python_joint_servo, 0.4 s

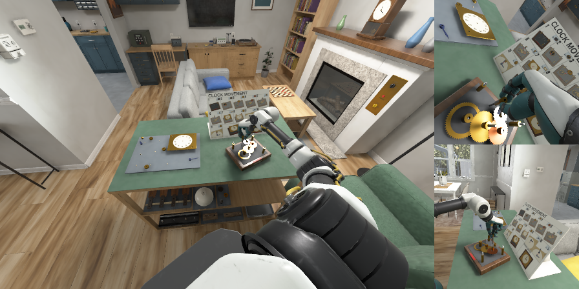R joints 10 55 85 63 -60 -16, 475 -536 121, 2 -2 -100, 99 17 2, 5, tips 14 35 124, 24 56 125, 5 54 124, -10 43 56, -22 42 51. Torso joints 444. Base. Head -35 46. Camera 57 -53 698, 57 -40 -72, -58 -81 0
arm.servo_j([0.180, 0.960, 1.483, 1.092, -1.051, -0.277])
arm.gripper.move(0.005)
arm.move_thumb(0.014, 0.035, 0.124)
arm.move_index(0.024, 0.056, 0.125)
arm.move_middle(0.005, 0.054, 0.124)
arm.move_ring(-0.010, 0.043, 0.056)
arm.move_little(-0.022, 0.042, 0.051)
torso.move(0.444)
base.move(0.000, 0.000, 0.000)
head.move(-0.619, 0.800)

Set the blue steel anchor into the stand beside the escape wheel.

arm.servo_j([0.208, 0.956, 1.453, 1.130, -1.080, -0.328])
arm.gripper.move(0.000)
arm.move_thumb(0.016, 0.046, 0.121)
arm.move_index(0.022, 0.050, 0.123)
arm.move_middle(0.006, 0.050, 0.122)
arm.move_ring(-0.011, 0.042, 0.056)
